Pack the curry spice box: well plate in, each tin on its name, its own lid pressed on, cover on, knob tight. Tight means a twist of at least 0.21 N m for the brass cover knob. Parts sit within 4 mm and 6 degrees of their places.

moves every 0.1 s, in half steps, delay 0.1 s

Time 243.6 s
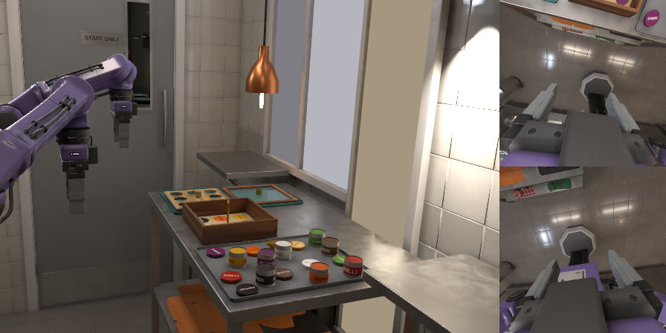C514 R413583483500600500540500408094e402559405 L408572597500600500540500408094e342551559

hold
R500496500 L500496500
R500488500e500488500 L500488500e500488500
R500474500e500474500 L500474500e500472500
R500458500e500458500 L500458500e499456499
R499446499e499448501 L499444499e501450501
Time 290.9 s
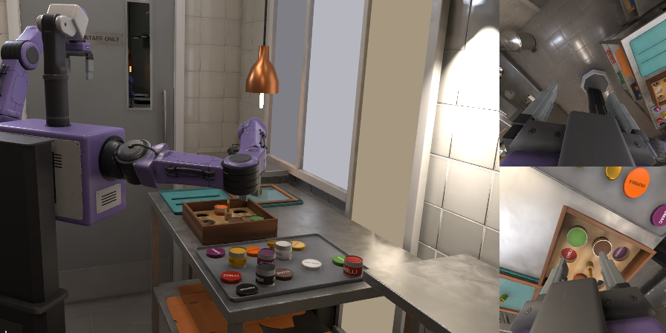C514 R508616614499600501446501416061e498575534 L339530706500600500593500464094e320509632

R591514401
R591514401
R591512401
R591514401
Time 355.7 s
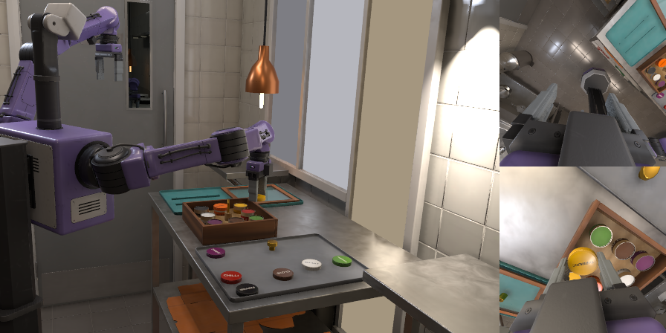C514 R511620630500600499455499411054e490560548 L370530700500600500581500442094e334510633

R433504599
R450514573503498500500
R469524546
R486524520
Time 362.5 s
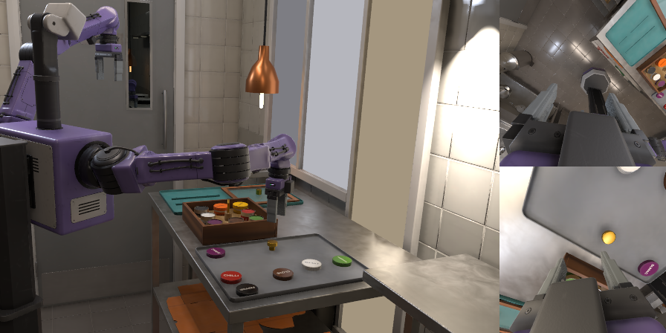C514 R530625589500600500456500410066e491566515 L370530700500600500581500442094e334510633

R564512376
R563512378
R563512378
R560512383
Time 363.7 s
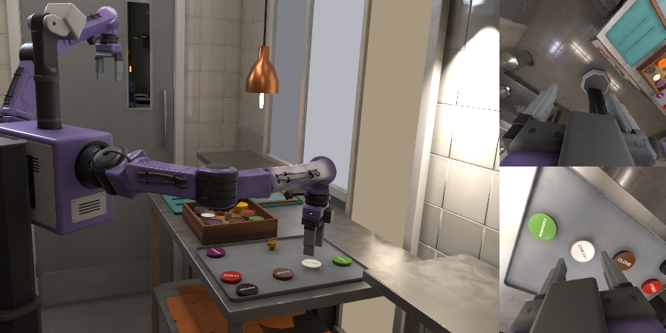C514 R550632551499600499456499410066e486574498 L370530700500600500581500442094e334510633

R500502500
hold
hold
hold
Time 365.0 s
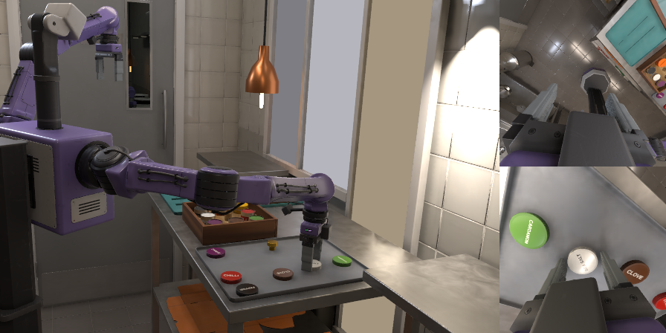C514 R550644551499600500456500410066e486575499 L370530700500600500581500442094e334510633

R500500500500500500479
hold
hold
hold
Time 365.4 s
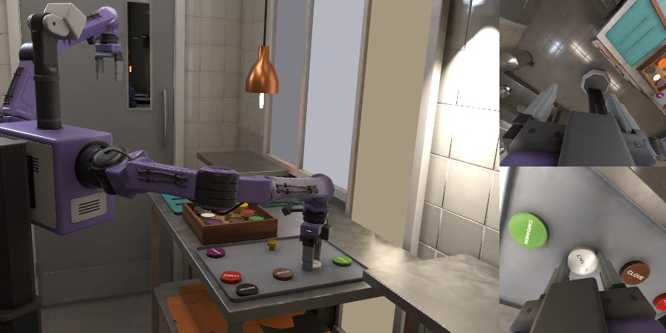C514 R550644551499600500456500410054e486575499 L370530700500600500581500442094e334510633

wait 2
R491490508
R479478519
R457466538
R439460554
R421460570
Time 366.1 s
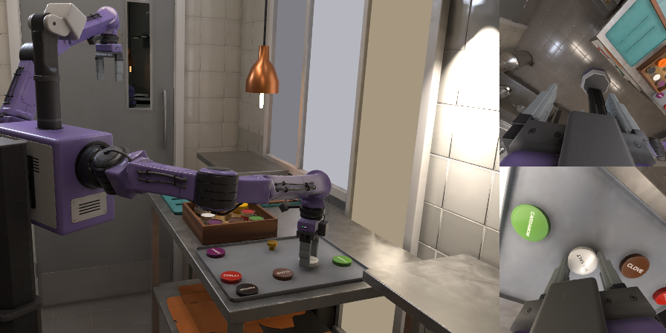C514 R547641554500600500456500410054e485575498 L370530700500600500581500442094e334510633

R412462578
R406464583
R404466585
R403468586
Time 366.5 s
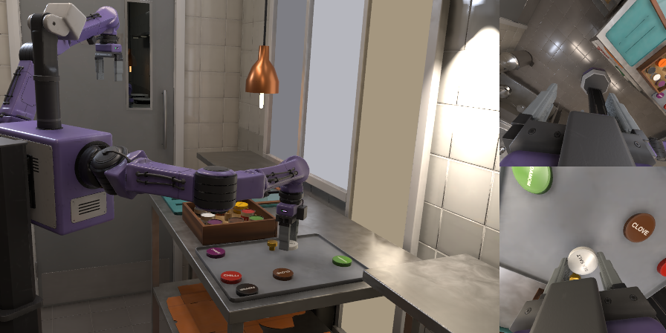C514 R532634566500600500456500410054e485575497 L370530700500600500581500442094e334510633

R401470585
R401470585
R401470585e520478547
R403472586e519474555
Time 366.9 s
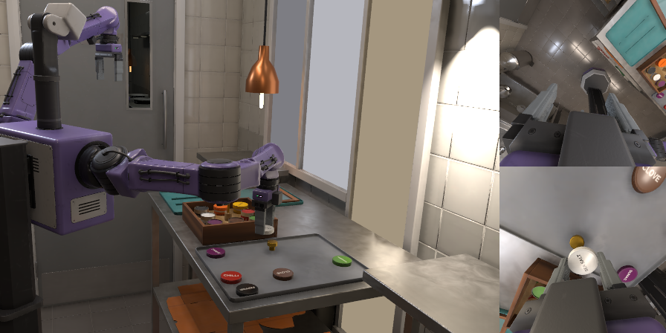C514 R513628583500600500456500410054e488570504 L370530700500600500581500442094e334510633

R401474587
R403476586
R401474587
R403478586
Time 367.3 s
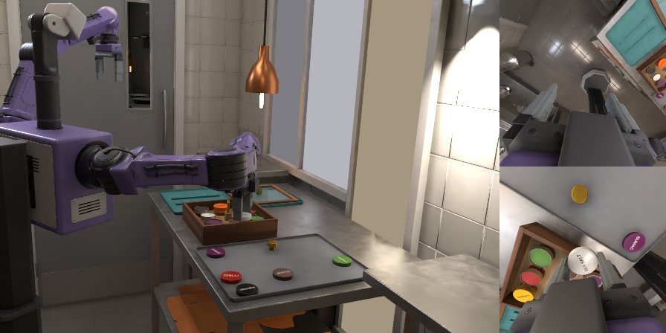C514 R497624597500600500456500410054e491564516 L370530700500600500581500442094e334510633

R403480586
R407486582
R415494576e502486587
R436506557
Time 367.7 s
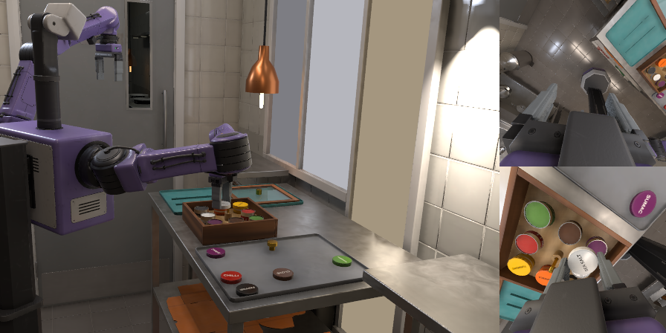C514 R482621610500600499456500410054e492560527 L370530700500600500581500442094e334510633

R458518537
R481520517
R494516508
R500510503
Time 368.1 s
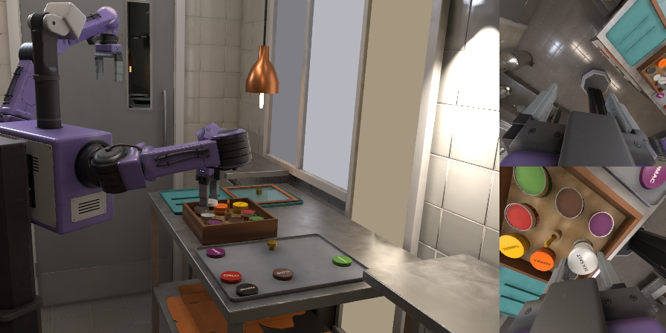C514 R473622618500600500456500410054e492560537 L370530700500600500581500442094e334510632

R500506500
R500504500
hold
hold
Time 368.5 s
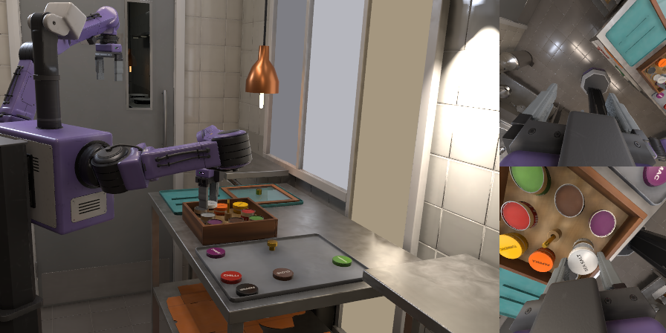C514 R473624618500600500456500410054e492560537 L370530700500600500581500442094e334510632

hold
R499506499
R497512500
R497522500
R500530500
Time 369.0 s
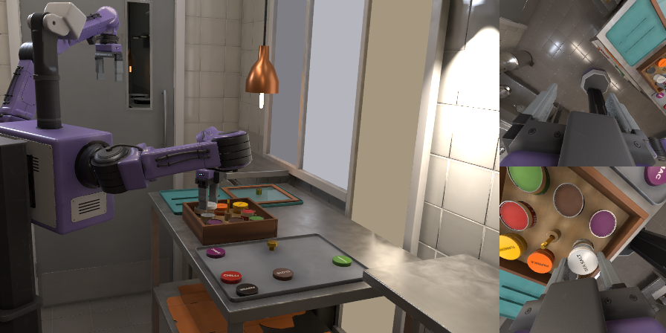C514 R472626618500600500456500410054e492561537 L370530700500600500581500442094e334510632

R500532500
R500530500
R500526500
R499526499
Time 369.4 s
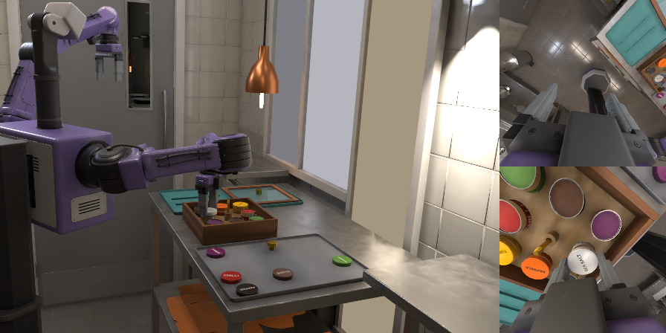C514 R473631618500600500456500410054e493562538 L370530700500600500581500442094e334510632

R499526499
R499530499
R501532501
R503526500
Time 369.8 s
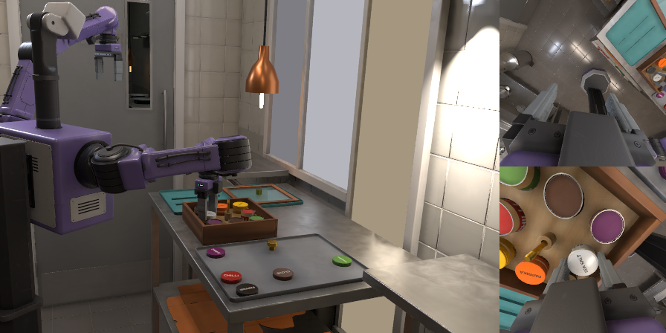C514 R472634618500600500456500410054e493564538 L370530699500600500581500442094e334510632

R503524500
hold
hold
hold
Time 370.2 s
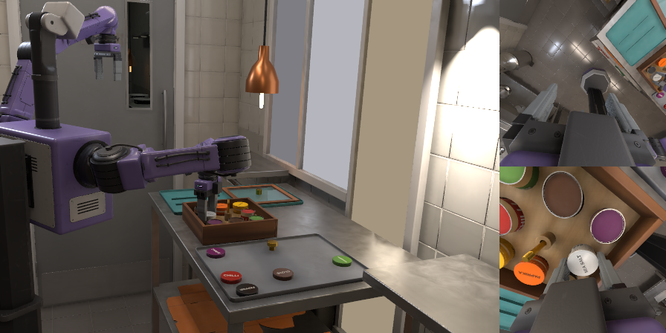C514 R472634618500600501456500410054e493564538 L370530699500600500581500442094e334509632

R506512500
R506502500499500499510
R504500499499500499507
R501496501500500500500
hold
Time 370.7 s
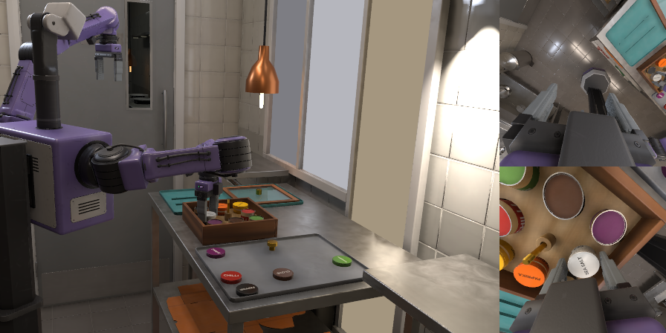C514 R473635618500600500456500410061e493564538 L371530700500600500581500442094e334510632

hold
hold
hold
hold
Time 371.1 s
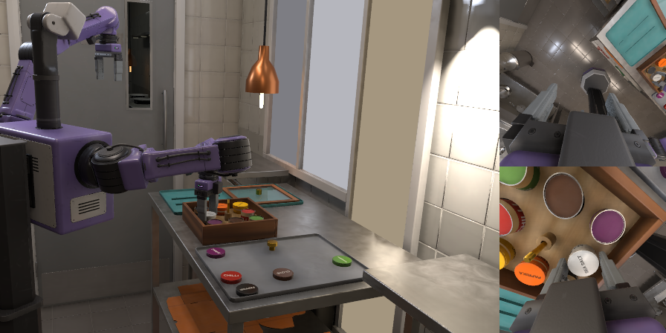C514 R472634618500600500456500410061e493564538 L370530700500600500581500442094e334510632

hold
hold
hold
R500482500
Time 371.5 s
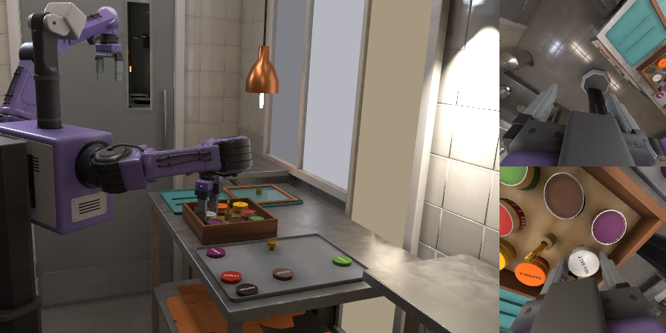C514 R472634618500600500456500410061e493564538 L370530700500600500581500442094e334510632

R504464496
R516440478
R530432455
R547444426
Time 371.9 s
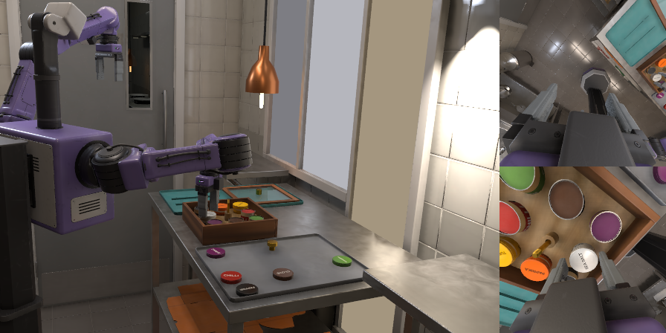C514 R473629617500600500456500410061e493562536 L370530700500600500581500442094e334510632

R563466405
R572490391
R575504386499500499505
R575510386
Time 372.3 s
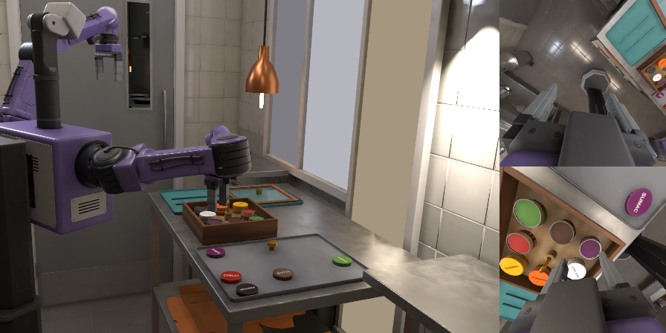C514 R484622601500600501456501410061e491564514 L370530700500600500581500442094e334510632

R575512386
R574512387
R575514386
R575514386
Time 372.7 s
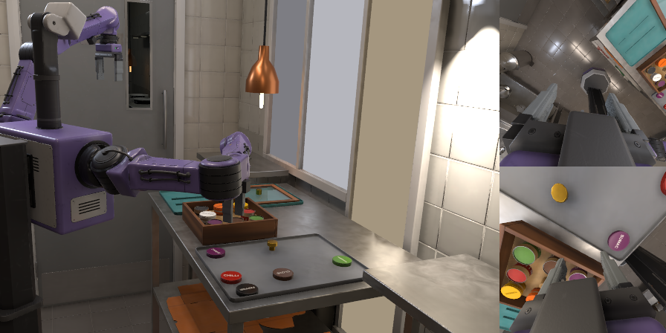C514 R497624581500600501456501410066e484574496 L370530700500600500581500442094e334510632

R577514384
R576514387e450542437
R575514386
R575514386
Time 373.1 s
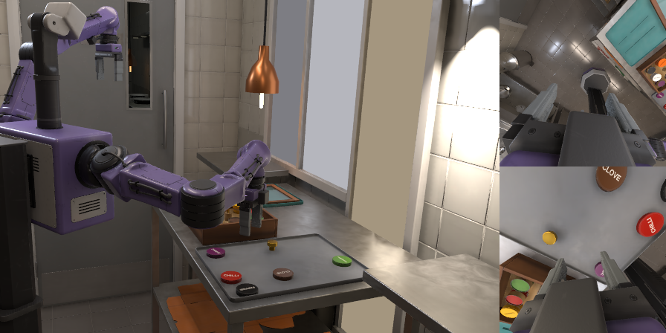C514 R509626565500600501457501410066e478582487 L370530700500600500581500442094e334510632

R575514386
R573514390
R566516399
R552518422
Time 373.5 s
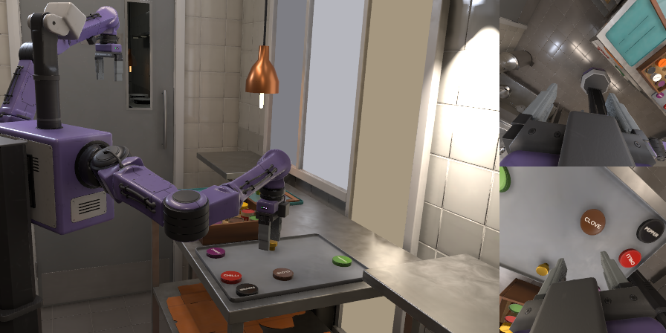C514 R521628546500600501456501410066e471585480 L370530700500600500581500442094e334510632

R536520447
R520518471
R508514488
R502510496
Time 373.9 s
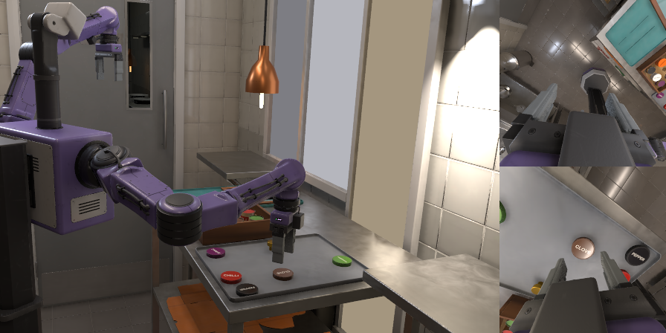C514 R529631535500600500456500410066e468586477 L370530700500600500581500442094e334510632

hold
hold
hold
R499516501
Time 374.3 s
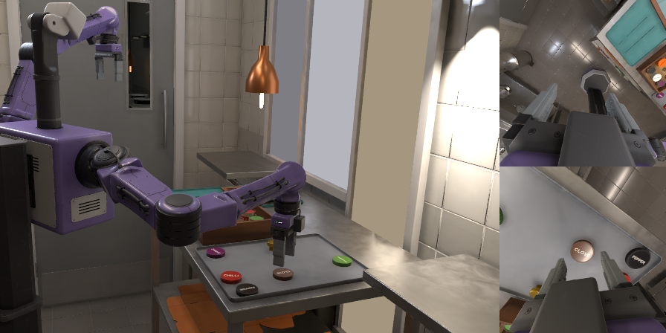C514 R529632534501600500456500410066e468587477 L370530700500600500581500442094e334510632

R499532501
R499548501
R500554500501500501500
R500548500
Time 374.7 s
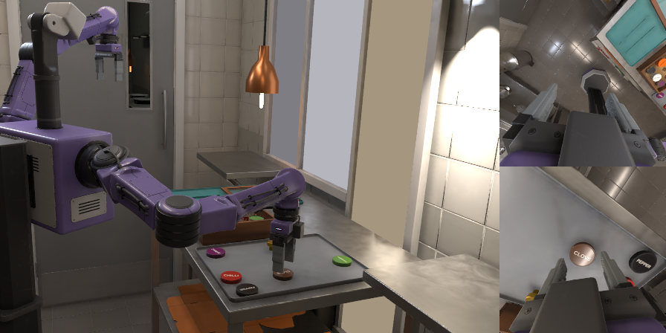C514 R529638534501600500456500410066e468587477 L370530700500600500581500442094e334510632

R500534500
R500518500
hold
hold
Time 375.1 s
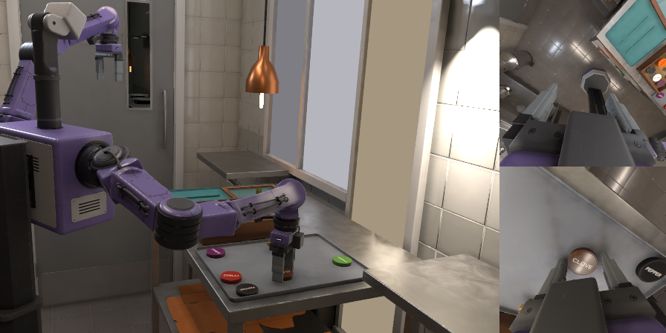C514 R529644534500600500456500410066e467589477 L370530700500600500581500442094e334510632

R500498500500500500479
hold
hold
hold
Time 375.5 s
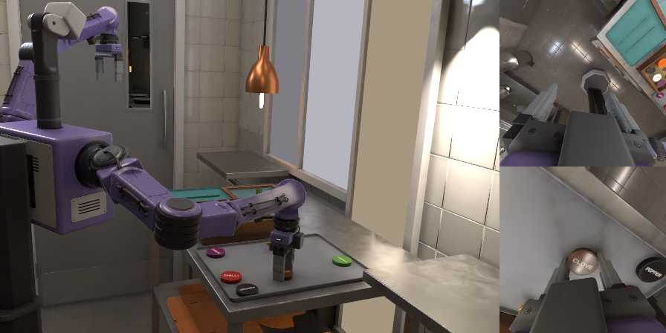C514 R529644534500600500456500410054e467589477 L370530700500600500581500442094e334510632

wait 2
R494488511
R488476526
R477464552
R466460576
R456458598
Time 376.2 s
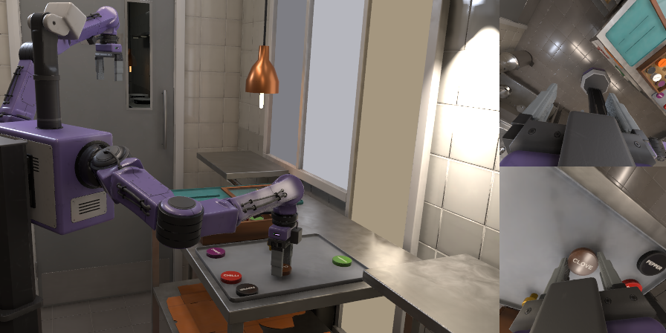C514 R527640540500600500456500410054e470587479 L370530700500600500581500442094e334510632

R451458610
R450462616
R449464617
R447466619
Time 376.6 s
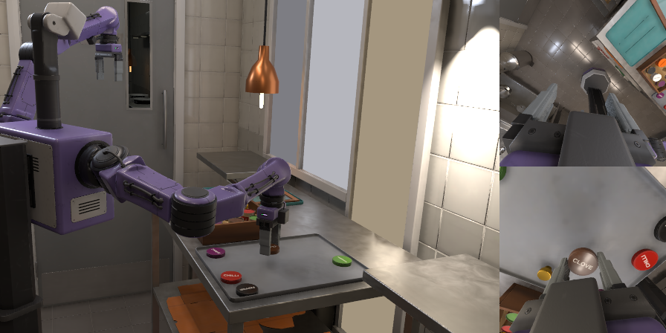C514 R519633556500600500456500410054e476583485 L370530700500600500581500442094e334510632

R446466620500500500500
R446468620
R446468620
R446470620
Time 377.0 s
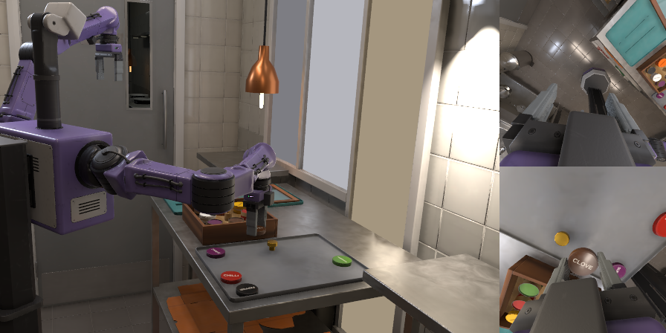C514 R510628576500600499456499410054e485574497 L370530700500600500581500442094e334510632

R447472619
R452476615
R455482606
R464494583
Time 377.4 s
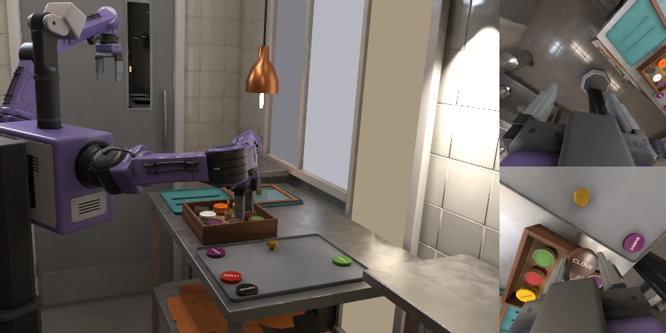C514 R501623596500600499456499410054e491563514 L370530700500600500581500442094e334510632

R475506557
R488512529
R496512511
R499510501
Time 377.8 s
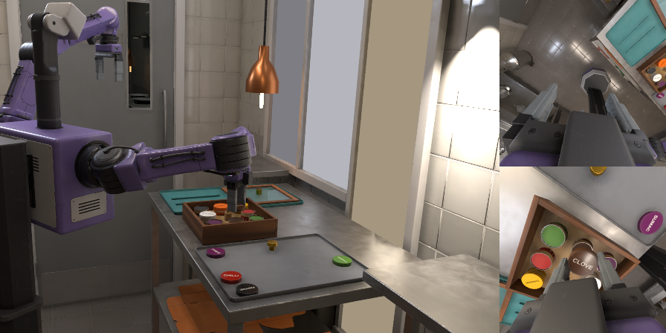C514 R496623608500600499456499410054e492560525 L370530700500600500581500442094e334510632

hold
R500504500
hold
hold
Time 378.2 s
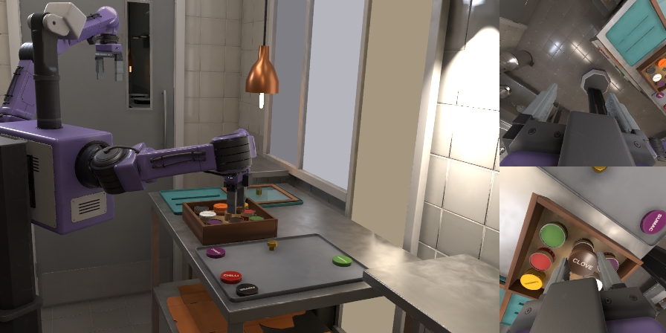C514 R496624608500600500456500410054e492560525 L370530700500600500581500442094e334510632

hold
R500506500
R500512500
R500520500
R500526500
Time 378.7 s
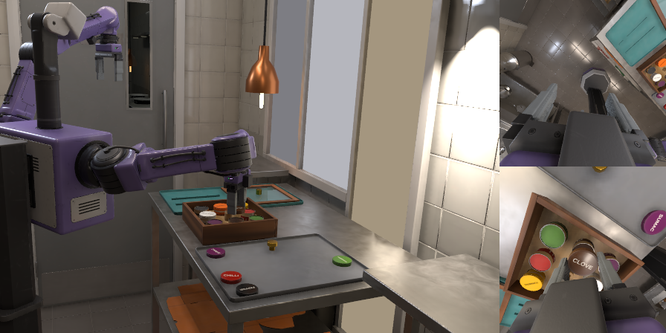C514 R496625608500600500456500410054e492561525 L370530700500600500581500442094e334510632

R499528499
R499528499
R500526500
R500526500
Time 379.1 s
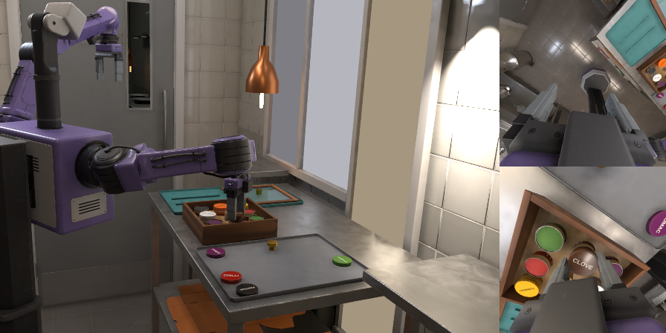C514 R496630608500600500456500410054e492562526 L370530700500600500581500442094e334510632

R500524500
R500524500
R500522500
R501528499
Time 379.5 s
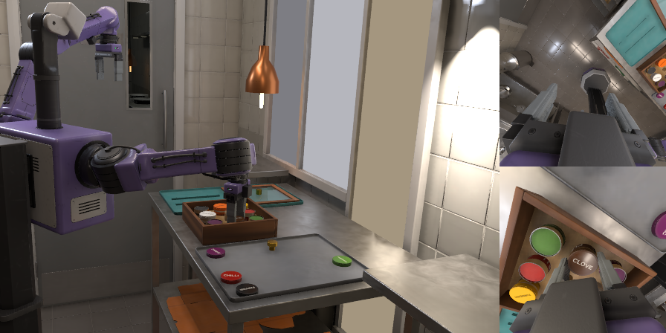C514 R496633608500600500456500410054e493563526 L370530699500600500581500442094e334510632

R501528499
R501524499
hold
hold
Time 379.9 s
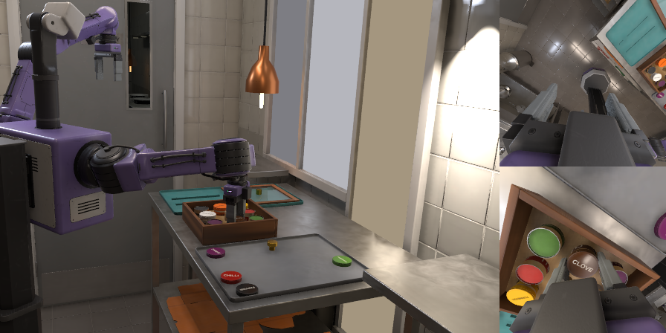C514 R496635608500600500456500410054e493564526 L370530699500600500581500442094e334510632

R501508499
R501502499499500501512
R501500499
hold
hold
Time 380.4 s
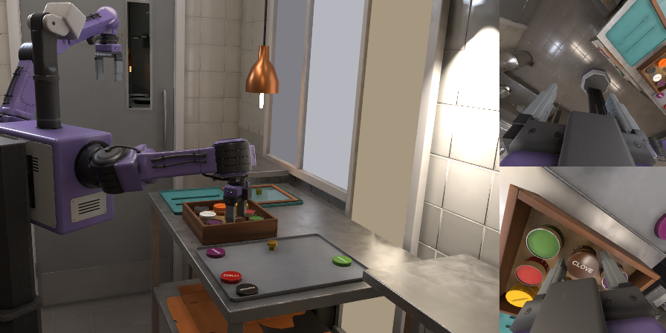C514 R496636608500600500456500410066e493564526 L370530700500600500581500442094e334510632

R499494499
R500478500e500502497
R500462500
R501462501
